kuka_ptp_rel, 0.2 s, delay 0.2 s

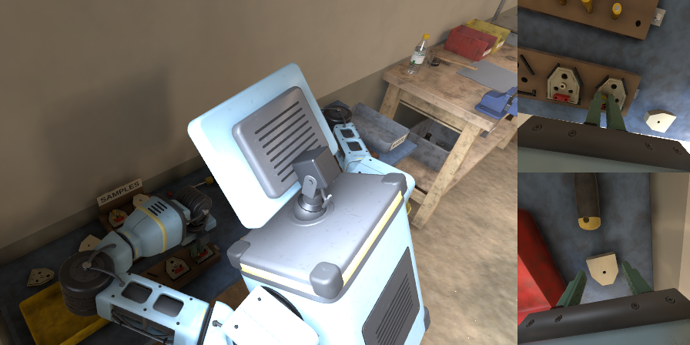R joints 117 52 -94 84 90 -86 -47, 570 -360 42, 0 0 -100, 98 -19 0, 64. L joints 125 26 -99 118 -88 81 -100, 404 66 61, 1 -1 -100, -19 -98 0, 10. Torso joints 389. Base. Camera -72 498 973, 40 -61 -68, -79 -61 7

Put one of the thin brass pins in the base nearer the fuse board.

L: GRIP(25.3)
